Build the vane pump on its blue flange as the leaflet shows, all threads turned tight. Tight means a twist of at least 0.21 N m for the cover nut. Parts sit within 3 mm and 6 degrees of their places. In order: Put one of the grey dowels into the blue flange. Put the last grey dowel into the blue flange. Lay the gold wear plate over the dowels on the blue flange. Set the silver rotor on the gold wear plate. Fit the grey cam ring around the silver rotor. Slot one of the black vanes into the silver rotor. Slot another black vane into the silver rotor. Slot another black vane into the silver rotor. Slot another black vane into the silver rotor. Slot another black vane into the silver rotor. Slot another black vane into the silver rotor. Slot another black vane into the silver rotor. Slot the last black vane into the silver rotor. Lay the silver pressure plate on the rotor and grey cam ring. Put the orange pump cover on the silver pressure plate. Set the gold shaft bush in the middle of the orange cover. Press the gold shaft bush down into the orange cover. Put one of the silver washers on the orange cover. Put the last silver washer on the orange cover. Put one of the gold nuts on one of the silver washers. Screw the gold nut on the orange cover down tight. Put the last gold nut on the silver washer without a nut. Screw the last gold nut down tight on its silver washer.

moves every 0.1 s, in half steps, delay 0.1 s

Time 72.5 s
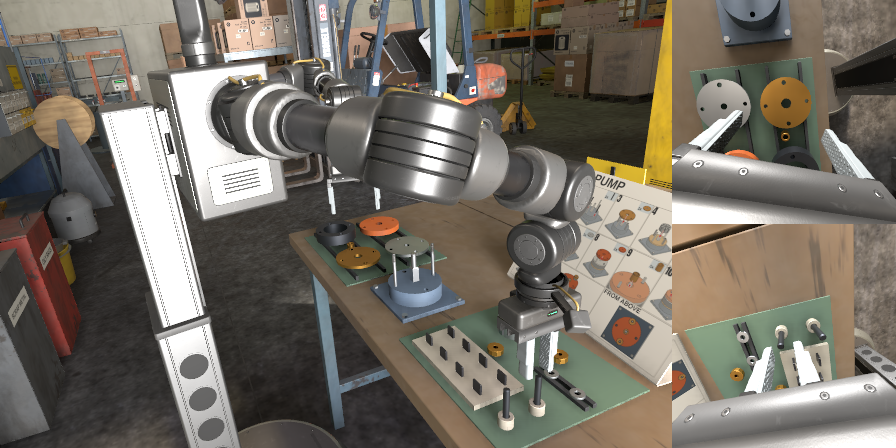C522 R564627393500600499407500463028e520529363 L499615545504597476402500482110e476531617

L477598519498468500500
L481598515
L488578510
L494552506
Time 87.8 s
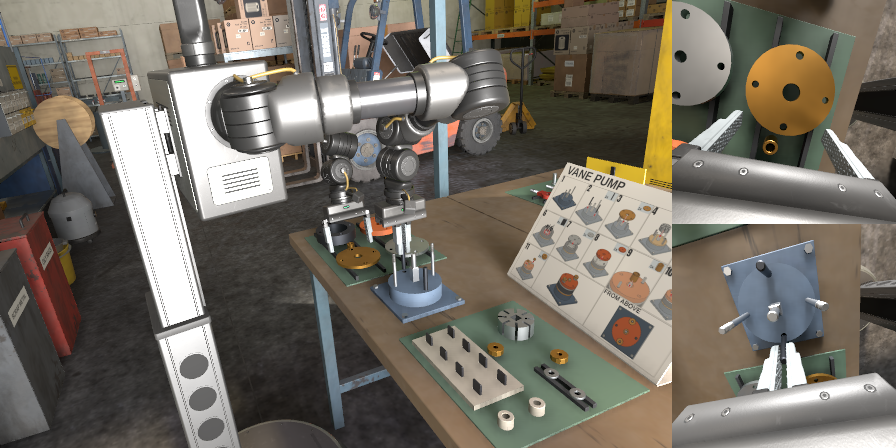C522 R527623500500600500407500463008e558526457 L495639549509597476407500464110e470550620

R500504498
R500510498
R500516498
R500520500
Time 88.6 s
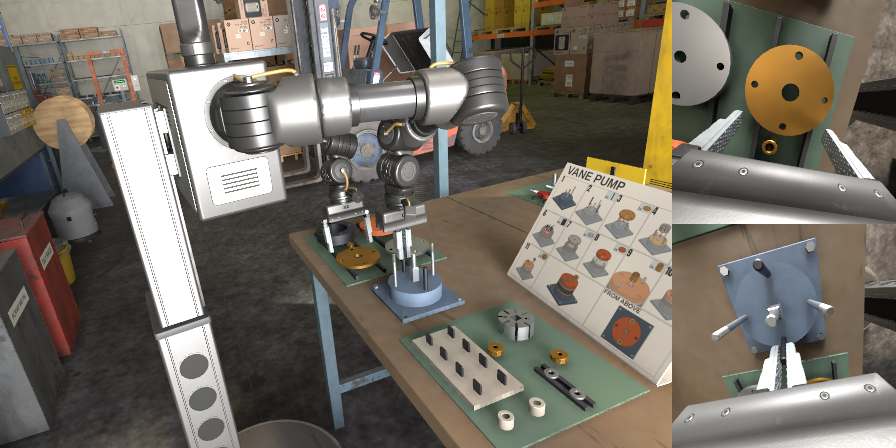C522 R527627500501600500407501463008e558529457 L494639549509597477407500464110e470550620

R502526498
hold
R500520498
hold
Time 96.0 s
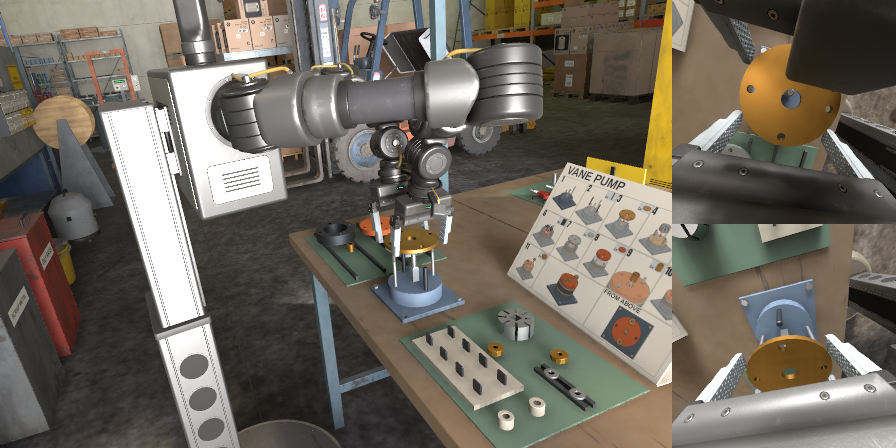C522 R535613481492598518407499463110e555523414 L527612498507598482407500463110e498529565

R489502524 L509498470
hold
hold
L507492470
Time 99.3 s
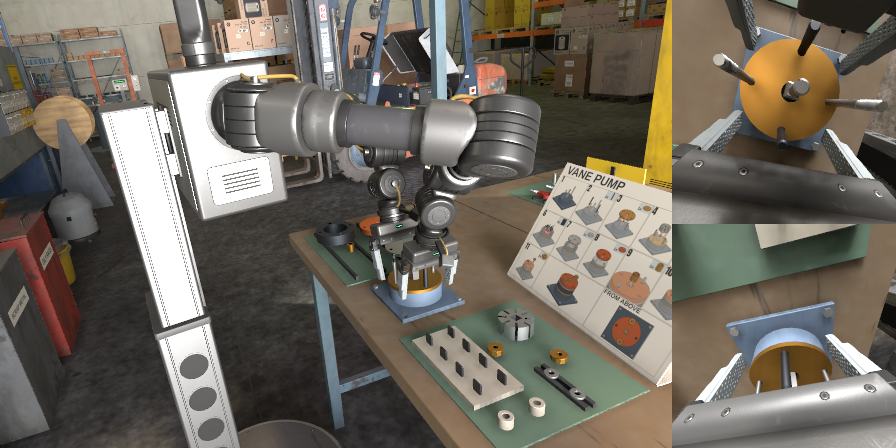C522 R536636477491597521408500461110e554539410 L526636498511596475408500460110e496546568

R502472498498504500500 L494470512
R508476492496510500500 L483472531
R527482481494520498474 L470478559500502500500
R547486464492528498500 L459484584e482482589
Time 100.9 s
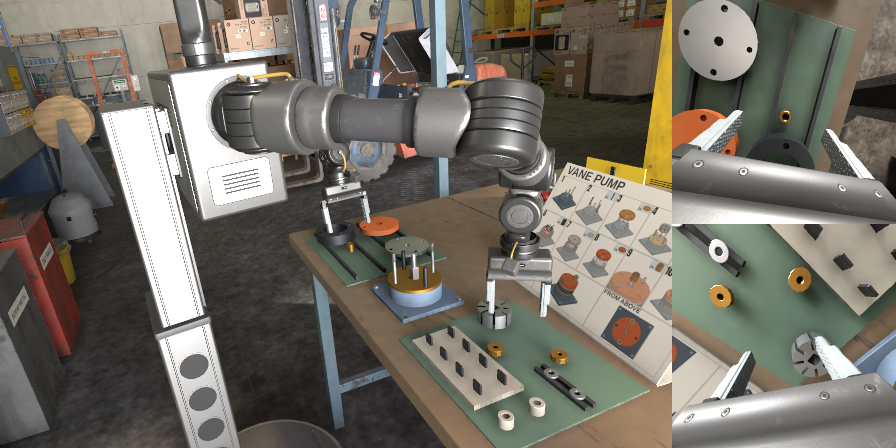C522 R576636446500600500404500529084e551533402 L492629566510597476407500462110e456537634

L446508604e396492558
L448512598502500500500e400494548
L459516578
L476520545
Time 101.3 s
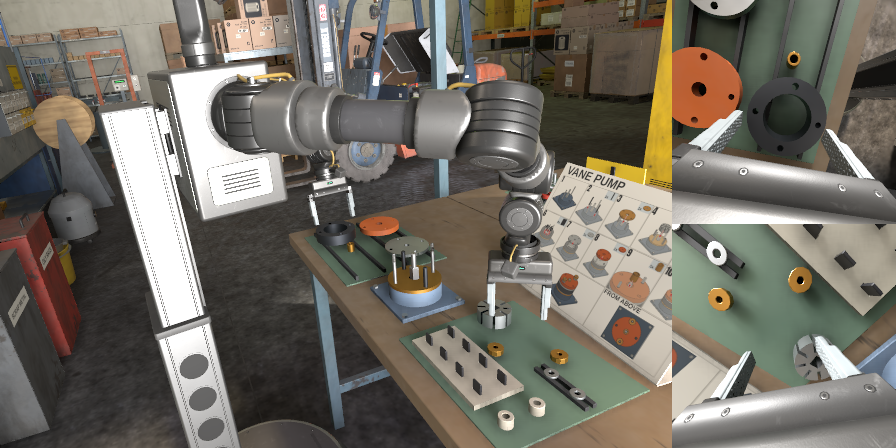C522 R576637446500600500404500529084e551533402 L482630584510597477407500462110e440536643

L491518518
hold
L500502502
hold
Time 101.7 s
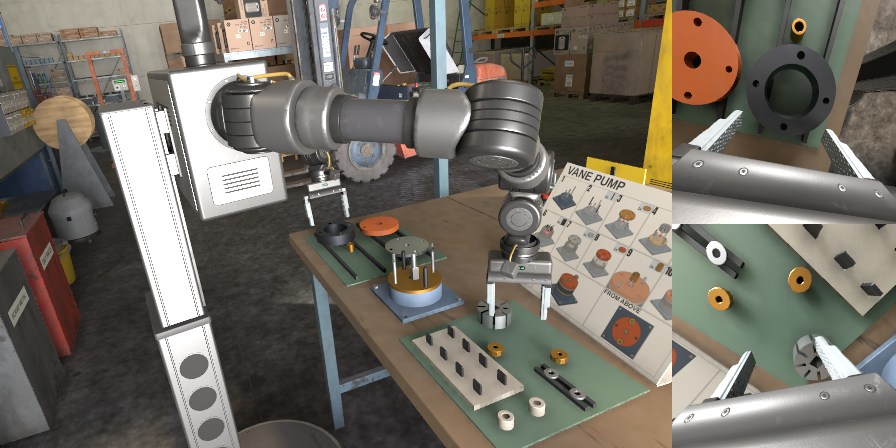C522 R576637446500600500404500529084e551533402 L479634590510597477407500463110e434537645

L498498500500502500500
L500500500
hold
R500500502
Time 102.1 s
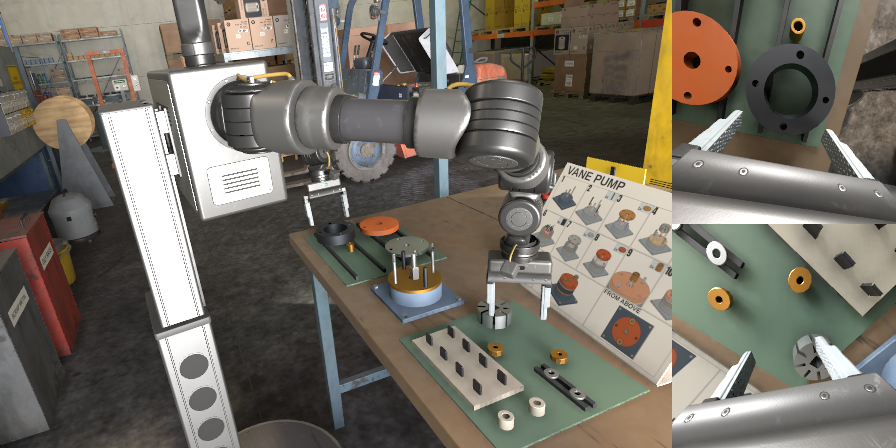C522 R576637446500600500404500529084e551533402 L479633591510597477407500463110e434537645

R494496510
R485494521
R472494539
R464498553
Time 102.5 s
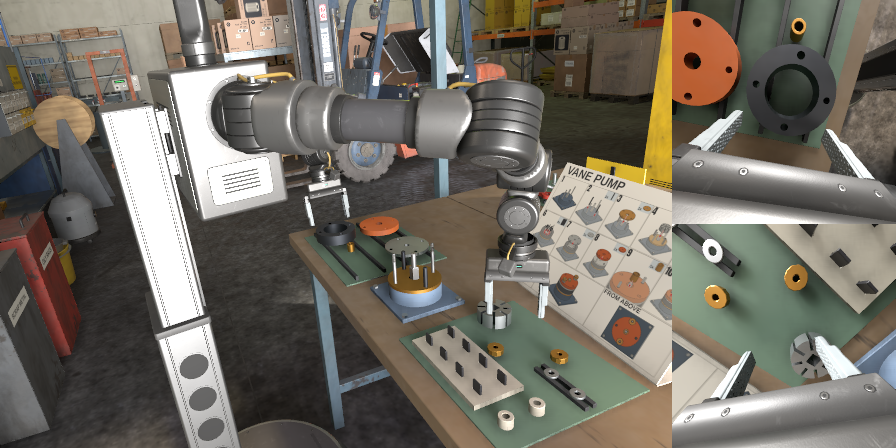C522 R575636448500600500404500529084e551533403 L479634590509597477407500463110e434537645

R468502549500502500500
R477506533
R487506516
hold
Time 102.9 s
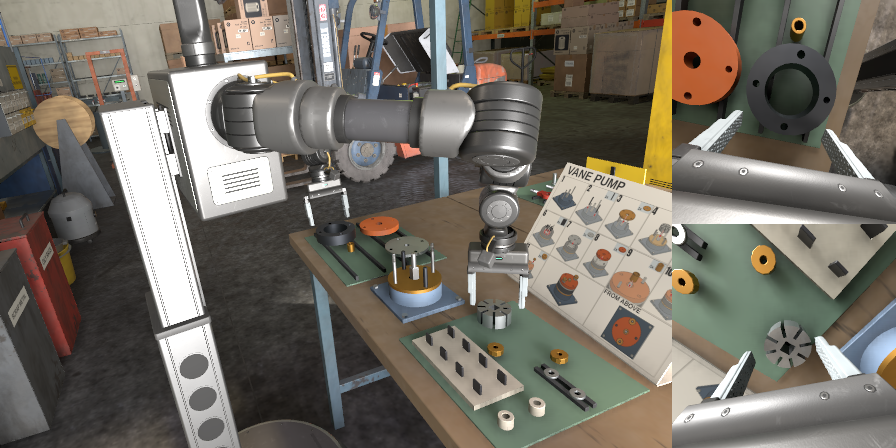C522 R569637457500600499405501530084e553535408 L479634591509597477407500463110e434537645

R500500500
hold
hold
R500508498
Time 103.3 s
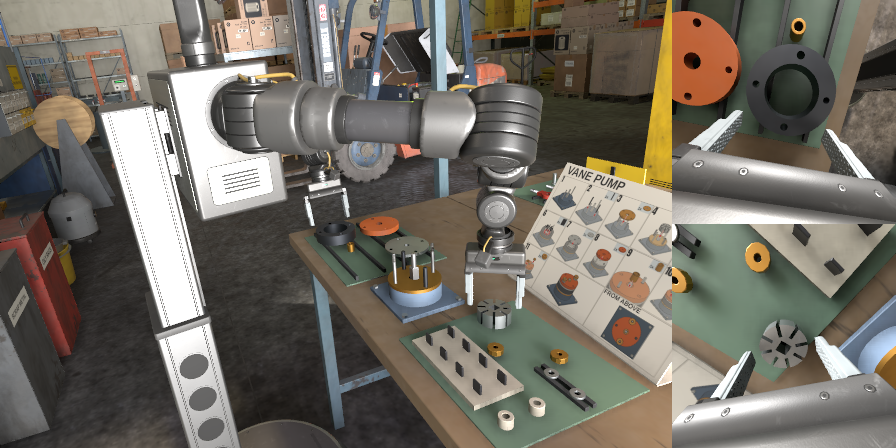C522 R568637457500600500405500530084e553535408 L479634590510597477407500463110e434537645

R502518498
R502524498
R500522500
R498514500
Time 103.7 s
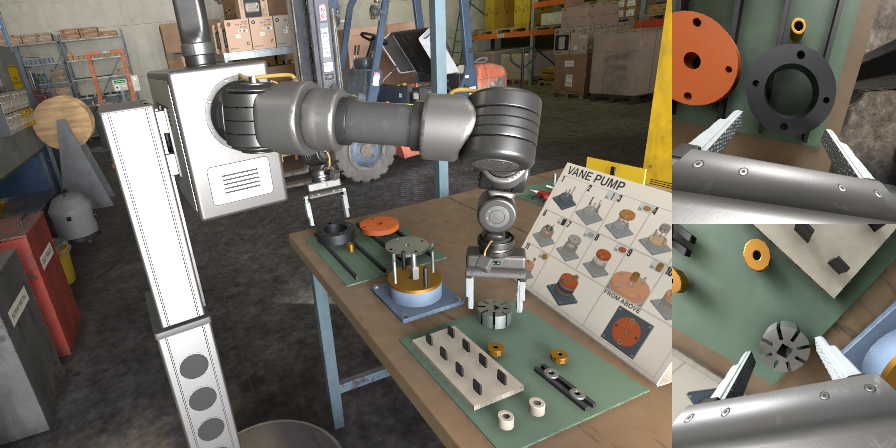C522 R569640457500600500405500530084e553537409 L479634591510597477407500463110e434537645

hold
hold
R500500498500500500460
R500500498500500500460
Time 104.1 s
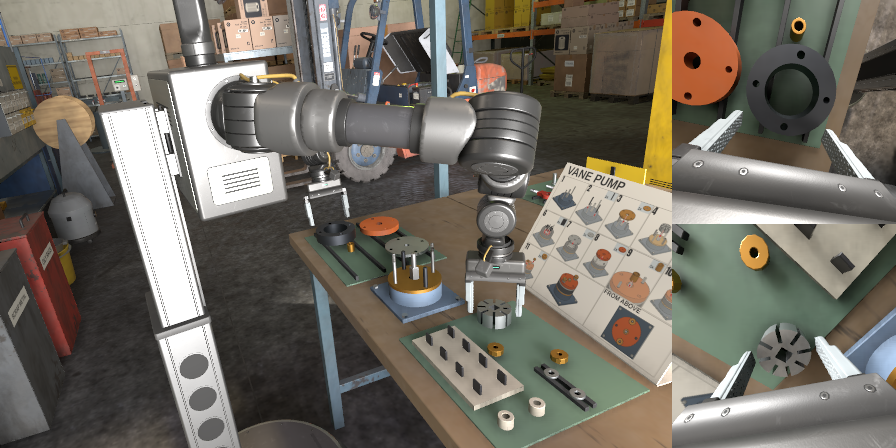C522 R568642457500600500405500530084e553538409 L479634591510597477407500463110e434537645

R500500500500500500460
R500500500500500500460
R500500500500500500490
R500500500500500500490
R500500500500500500490
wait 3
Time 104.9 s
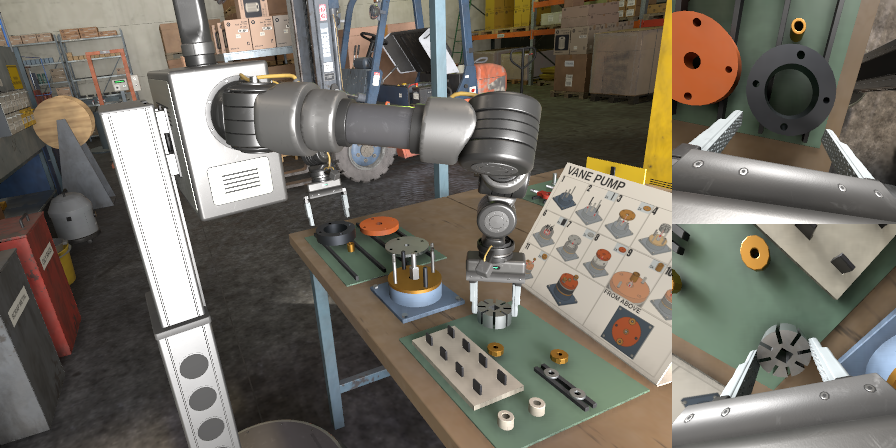C522 R568642457500600500405500530067e553538409 L479634591510597477407500463110e434537645

hold
R500484502e502482500
R496464504
R487430514502502500500
R471406523500504500500
R457400536500504500500
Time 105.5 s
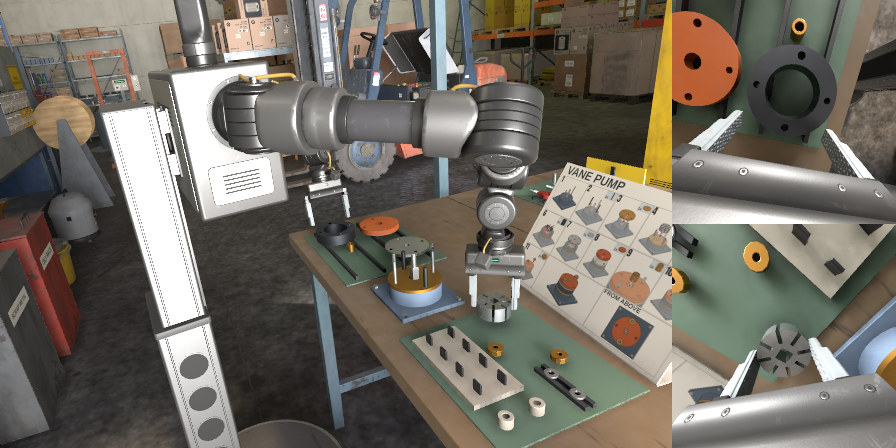C522 R568636458500600500405500531067e553534408 L479634590509597477407500463110e434537645

R444408550500504500500
R434420559500504500500e512450539
R425430565500504500500e516442559
R419442567500504500500e515446573
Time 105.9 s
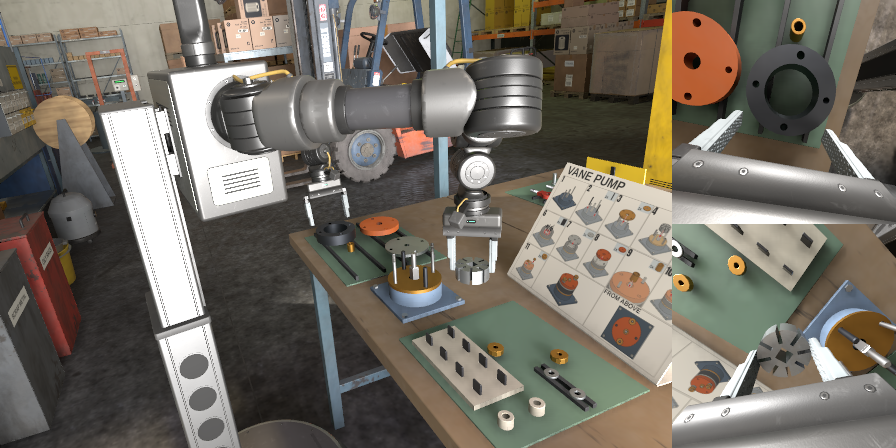C522 R557618467500600500406500534067e555524412 L479634590509597477407500463110e434537645

R415450571500504500500e515458583
R415462571500506502500e510458596
R419470569500506502500e506454604
R438490552e503474584
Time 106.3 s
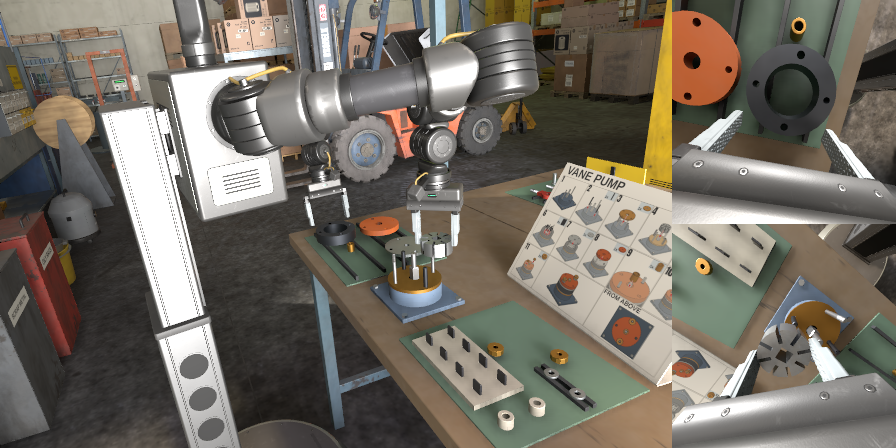C522 R541608480500600500407501537067e558515428 L479634590509597477407500463110e434537645

R459508534502504500500e500500560
R479524515e501520532
R492530504e501526518
R500520498e500518506 L500498498
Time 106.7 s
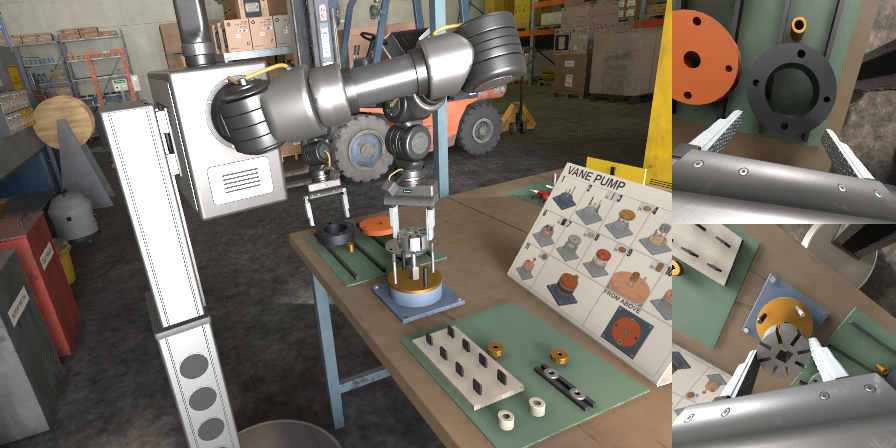C522 R531609488500600500408500540067e558513441 L479634591510597477407500463110e434537645

R500506500500500500500
hold
hold
hold
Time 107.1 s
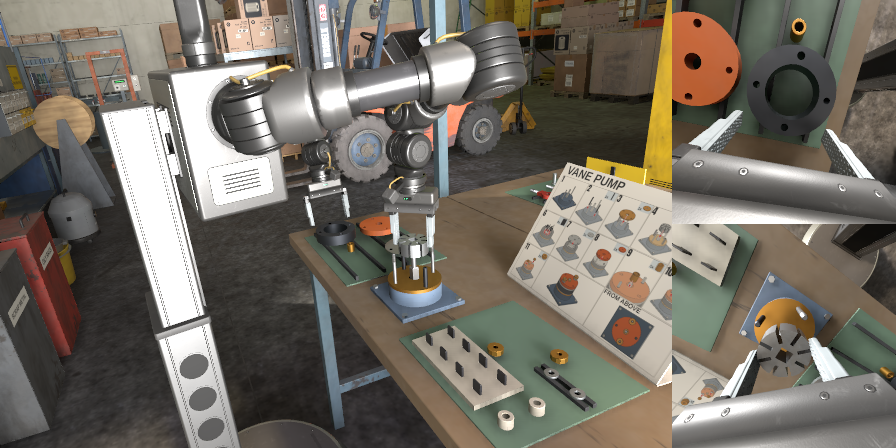C522 R532613488500600500408500540067e559516442 L479633590509597477407500463110e434537645

R498502500
R498510500
R498520500
R498526500
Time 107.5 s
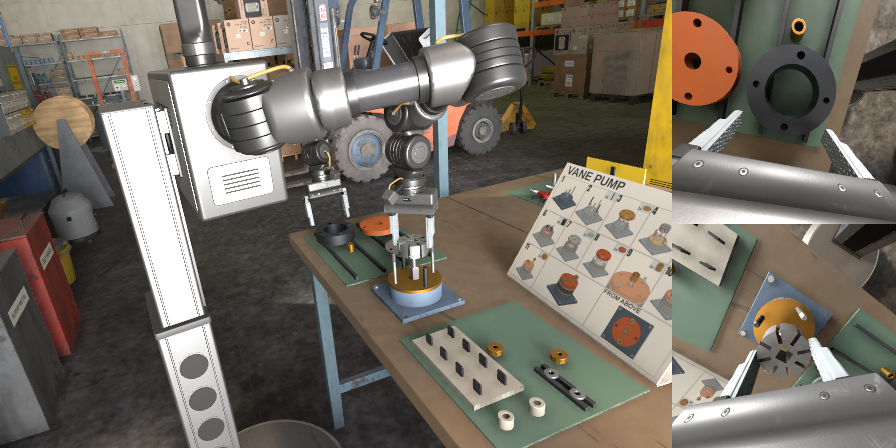C522 R531614488500600500408500540067e559517442 L479633590509597477407500463110e434537645

R500532500
R500538498
R500542498
R498540500
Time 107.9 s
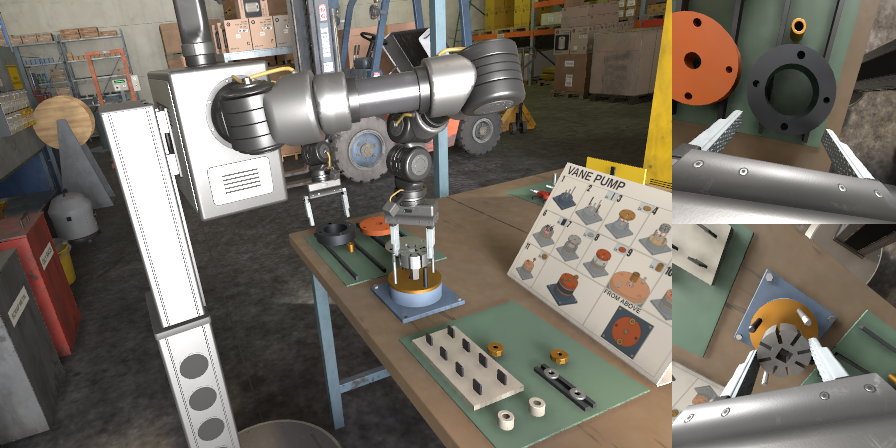C522 R532621488500600500408500540067e559523443 L479633591509597477407500463110e434537645

R498534502
R498528500
R498514500
hold
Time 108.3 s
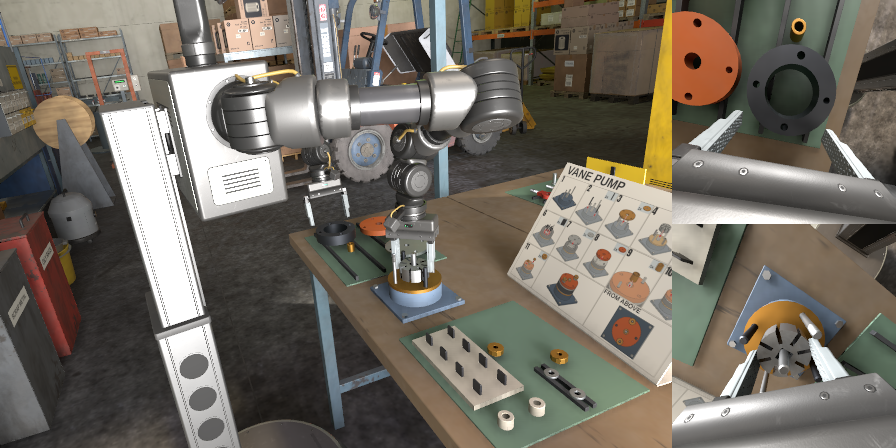C522 R531629488500600500408500540067e559530444 L479633591509597477407500463110e434537645

hold
R500502500500500500512
hold
hold
hold
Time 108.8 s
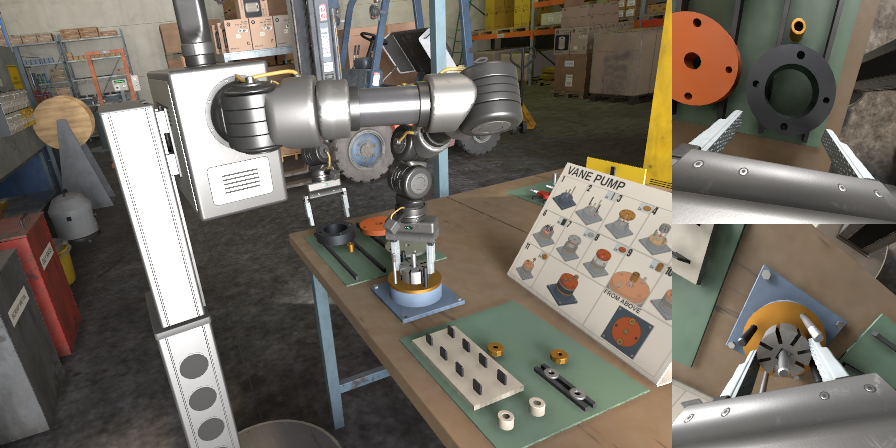C522 R531630488500600500408500540071e559530444 L479633590510597477407500463110e434537645

hold
hold
hold
hold
R500482500
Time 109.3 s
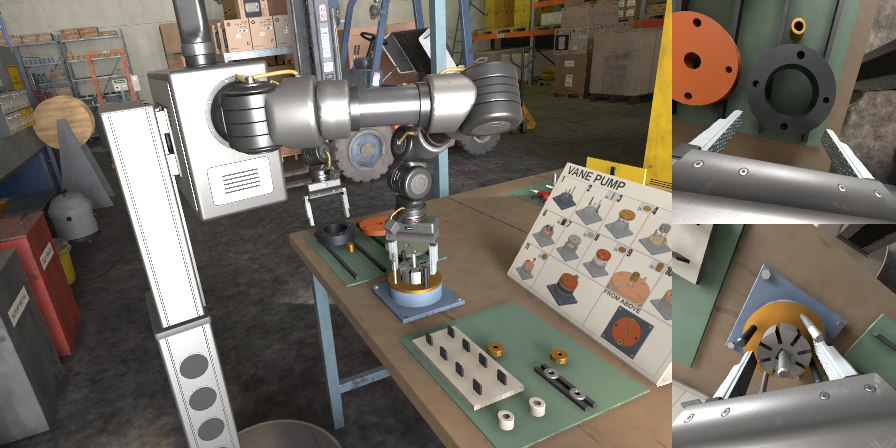C522 R531630488500600500408500540080e559531444 L479633591510597477407500463110e434537645

R500462500e500464500 Le500500500
R498430506502496500500e498438502
R491408516504490500500
R478404539506480498500
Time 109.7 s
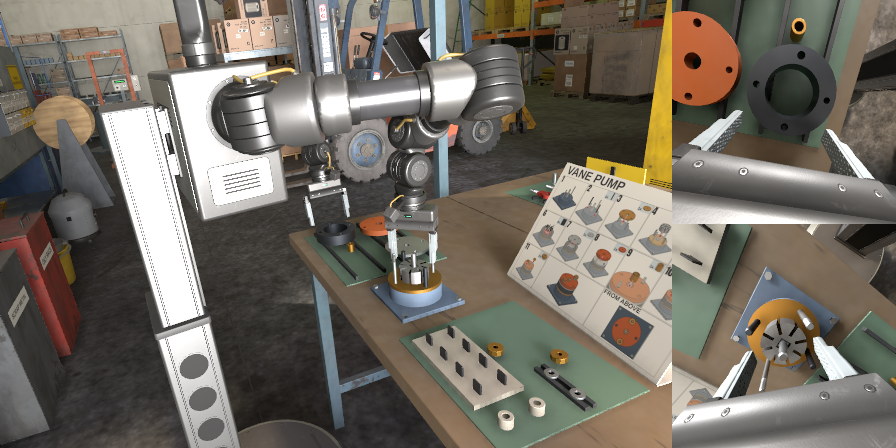C522 R531620489500600501407500538080e559524444 L479633591509597477407500463110e434537645

R463422567506474498530
R450454590506472498500
R446478604508474498500e480482607
R444500608508474498500e478500609
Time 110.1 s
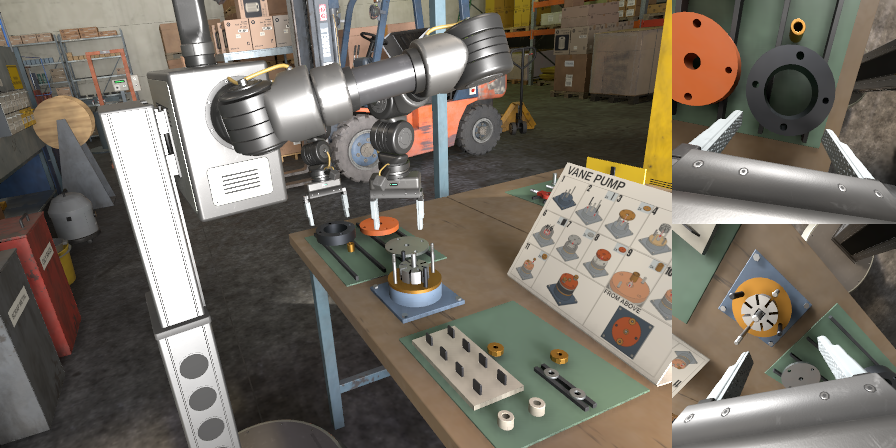C522 R523607503501600506402500521098e557512454 L479633590510597477407500463110e434537645

R444512606508476498500e472514609
R442524604508476500500e466528607
R442530602508478500500
R444534602508478500500
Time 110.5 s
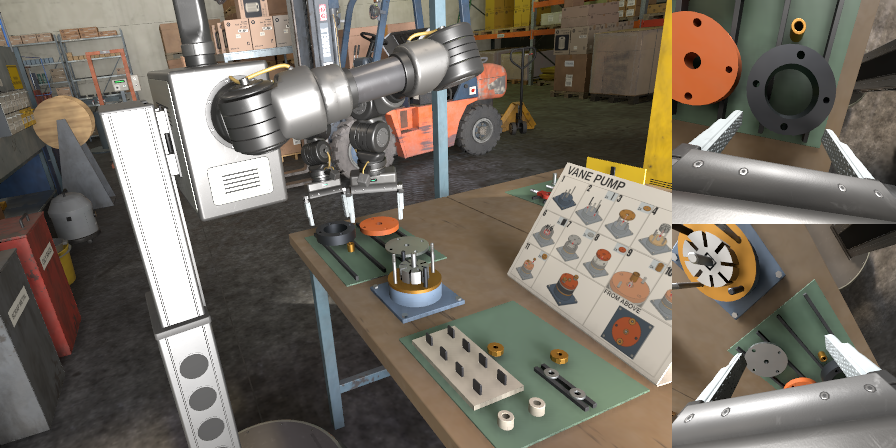C522 R512610525501599511400500504110e552514476 L479633591510597477407500463110e434537645

R444538602508478500500
R446542600508478500500
R446544598510478500500e451542574
R448546596510476500500e449540568 Le500500500
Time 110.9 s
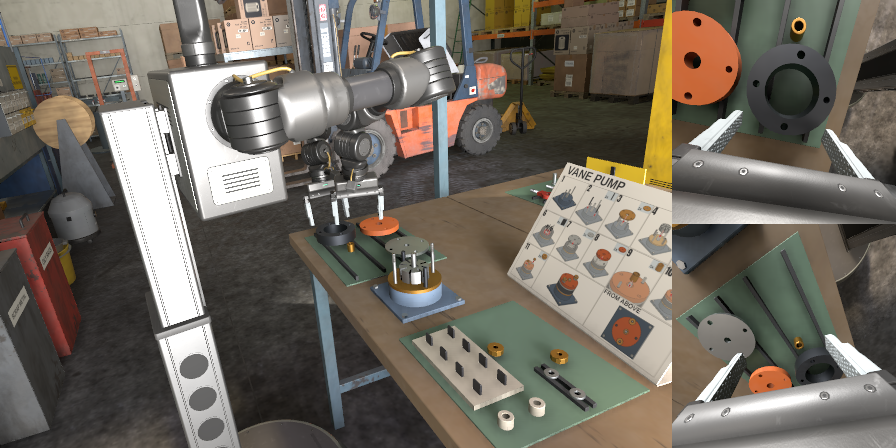C522 R501618545498599515401500489110e543523494 L479634591509597477407500463110e434537645

R448550594510476502500e445544564
R450554588510474502500
R459552576510472502500
R474542549508478502500
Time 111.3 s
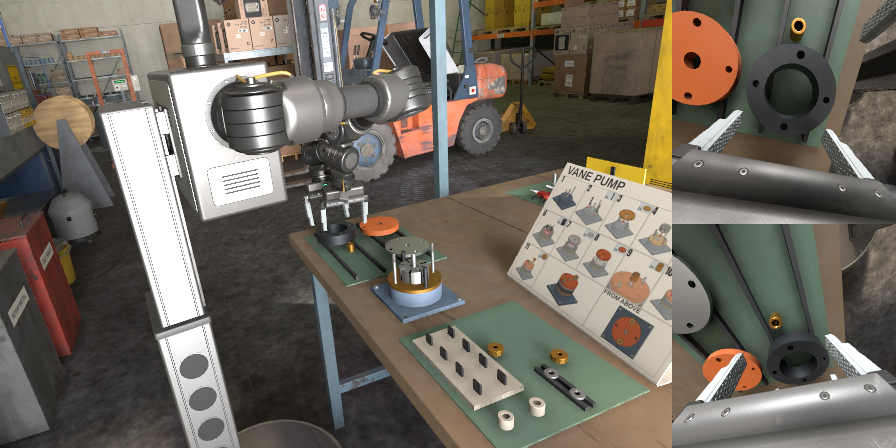C522 R489629566493597521405500469110e530534509 L479633591510597477407500463110e434537645

R489530522506488500500
R500516502502494500500
R502504498502498500500
hold
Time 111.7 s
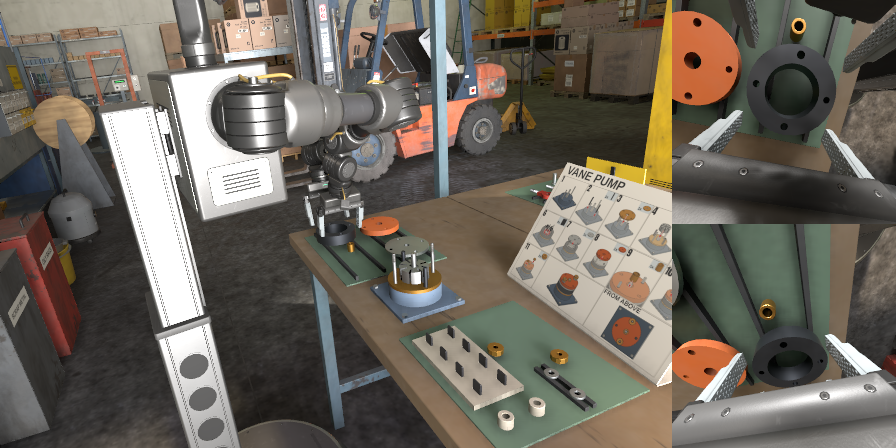C522 R488633569491597523407500463110e528538510 L479633591510597477407500463110e434537645

hold
R498508504 L500508498
R498516506 L500518494
R498528504e492530502 L498530494
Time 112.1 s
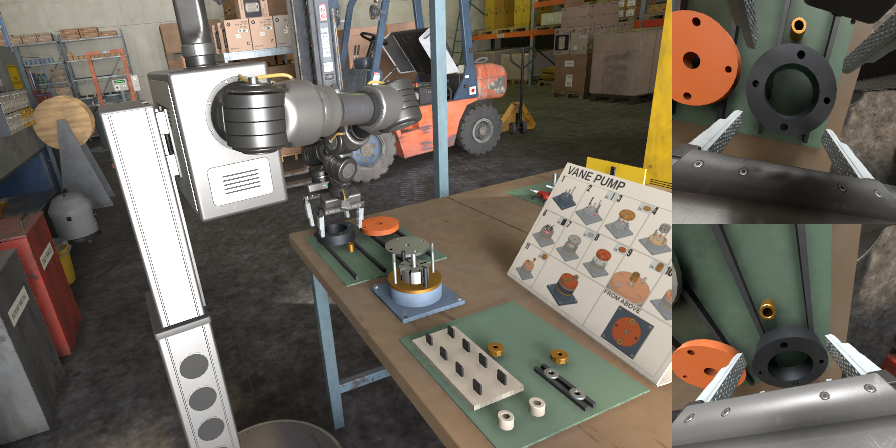C522 R487634569491597523407500463110e528538510 L479634590509597477407500463110e434538645

R498536502e494544496 L500536496
R500534500e496542494 L500532498
R500526500 L500524498
R498512504 L502512494
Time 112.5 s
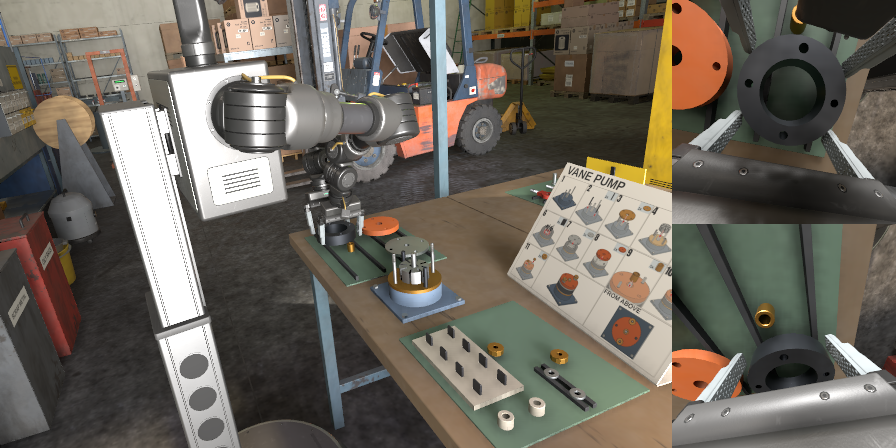C522 R487641570491597523407500463110e527545510 L479641590509597477407500463110e435542644

R494504510 L504504488
R493500516 L507500484
R493500518 L507500482
R491500522 L509500478
